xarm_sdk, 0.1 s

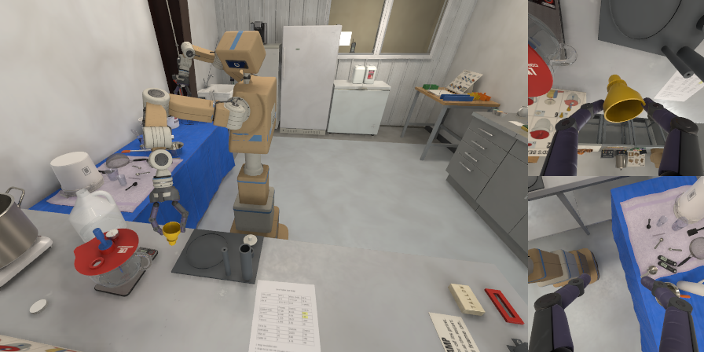R 493 -186 427, 13 37 -92, 95 -32 0, 75, tips 0 -46 146, 0 45 147. L 156 711 250, -13 45 -88, -96 -26 0, 51, tips 0 45 146, 0 -22 147. Base. Camera -238 1173 807, 12 -82 -56, -99 -14 -1
right.set_servo_cartesian([492.6, -186.0, 427.5, -179.9, -22.9, 71.1])
right.set_gripper_position(503)
right.move_thumb(0.0, -45.8, 146.2)
right.move_index(0.0, 45.3, 146.7)
left.set_servo_cartesian([155.9, 711.4, 250.2, 179.8, 28.2, -74.9])
left.set_gripper_position(342)
left.move_thumb(0.0, 45.5, 145.8)
left.move_index(0.0, -21.9, 146.6)
base.move(0.0, 0.0, 0.0)

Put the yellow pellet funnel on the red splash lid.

right.set_servo_cartesian([492.8, -186.2, 427.3, -179.9, -22.9, 71.0])
right.set_gripper_position(499)
right.move_thumb(0.0, -46.0, 146.2)
right.move_index(0.0, 44.9, 146.7)
left.set_servo_cartesian([205.6, 735.7, 265.5, 179.9, 28.0, -80.1])
left.set_gripper_position(244)
left.move_thumb(0.0, 30.9, 144.8)
left.move_index(0.0, -1.1, 139.4)
base.move(-0.1, -0.1, 0.0)
